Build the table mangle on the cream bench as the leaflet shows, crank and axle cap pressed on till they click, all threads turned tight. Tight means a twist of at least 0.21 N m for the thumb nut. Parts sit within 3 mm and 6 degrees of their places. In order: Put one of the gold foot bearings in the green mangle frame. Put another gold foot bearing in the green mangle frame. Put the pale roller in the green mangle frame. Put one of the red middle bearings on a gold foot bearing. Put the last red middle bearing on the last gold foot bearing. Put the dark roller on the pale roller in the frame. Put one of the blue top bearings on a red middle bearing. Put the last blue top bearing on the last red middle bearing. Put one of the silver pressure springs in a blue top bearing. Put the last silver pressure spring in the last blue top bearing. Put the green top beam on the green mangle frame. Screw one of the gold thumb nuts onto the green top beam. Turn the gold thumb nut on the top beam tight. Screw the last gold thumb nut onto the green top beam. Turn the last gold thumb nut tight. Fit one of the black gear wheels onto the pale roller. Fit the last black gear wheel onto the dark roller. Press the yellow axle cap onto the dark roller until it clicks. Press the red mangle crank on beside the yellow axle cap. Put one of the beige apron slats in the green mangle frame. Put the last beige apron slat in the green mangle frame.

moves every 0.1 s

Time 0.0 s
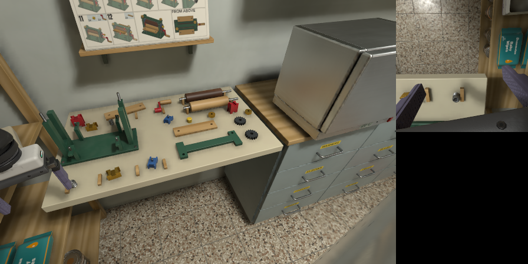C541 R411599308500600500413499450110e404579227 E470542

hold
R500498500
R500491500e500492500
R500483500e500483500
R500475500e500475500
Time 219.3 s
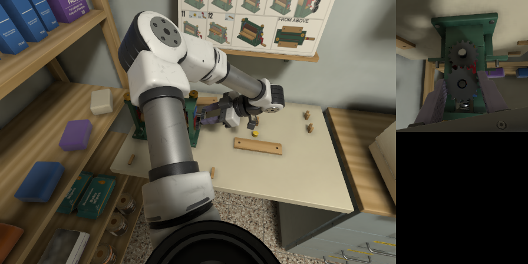C549 R507617371420554527481520404044e483536328 E510550

R494500502
R488500503
R487500502
R491499501500499500510
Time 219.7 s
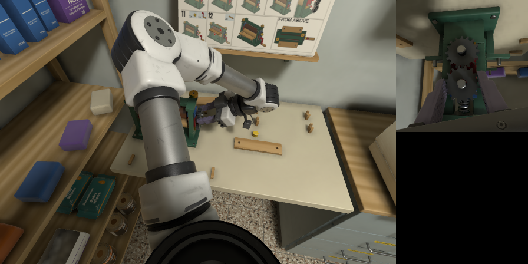C549 R503617372420554527481520404044e481536327 E510550

R496499501500499500507
hold
R500500500
hold
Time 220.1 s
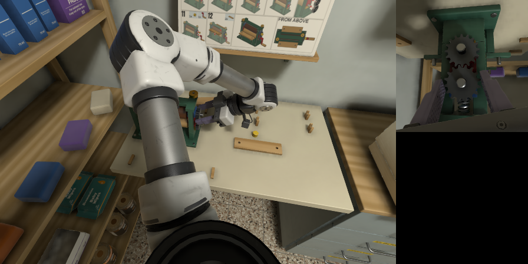C549 R502617372420554526482520404051e480535327 E510550

hold
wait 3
R509498498500500499500
R519497496501500497500
R523500496504499491500
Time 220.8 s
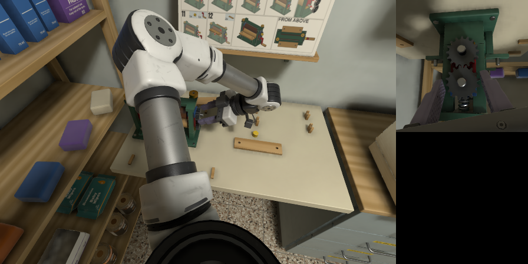C549 R506617371421556526482521404051e482535327 E510550

R521506497507499486481
R517511498509499482500e481506497
R516513499509499481500e472518499
R514513500509498481500e470520498
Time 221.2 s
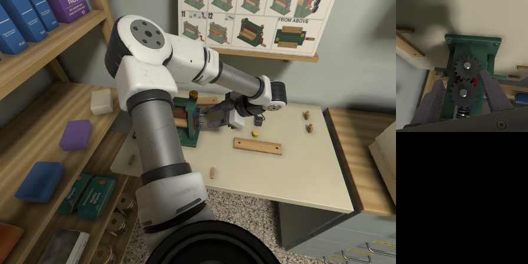C549 R513620370435569532490534407049e475538326 E510550

R514512500509499481500
R515511499509499481500
R516511499509499481500
R516511500508499481500
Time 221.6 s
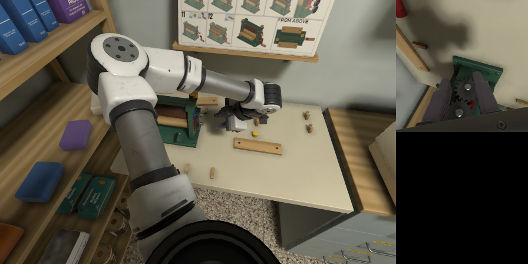C549 R519625370454579540503546411032e466543324 E510550

R516511500508499481500
R516510500508498481500
R517510499507498480500
R517510499506498480500
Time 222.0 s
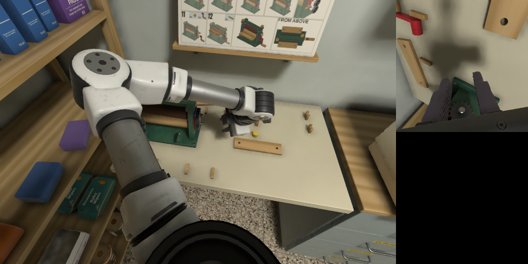C549 R526629370475584548518553417032e458549322 E510550

R517510498505498480500
R518509498504498480500
R518508497503498479500
R518507497502498479500
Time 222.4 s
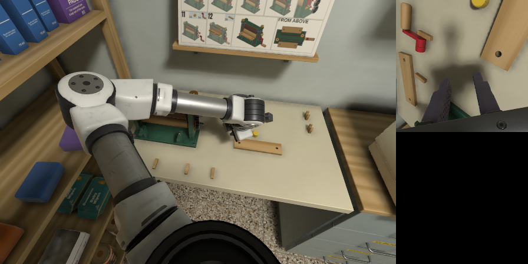C549 R533633369497585552536550421032e450558319 E510550

R518506498501498479500
R518506498500499479500
R517505498499499479500
R516504498498499479500
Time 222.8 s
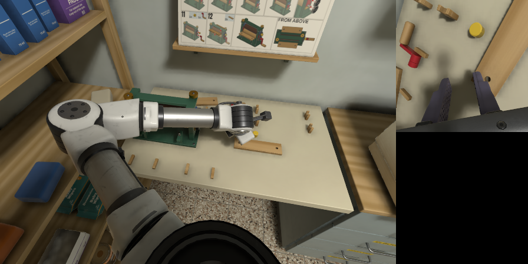C549 R541635368521583552550537422032e442570314 E510550

R516503499498498480500
R516502499497498480500
R515501499497499479500
R514501499497499479500
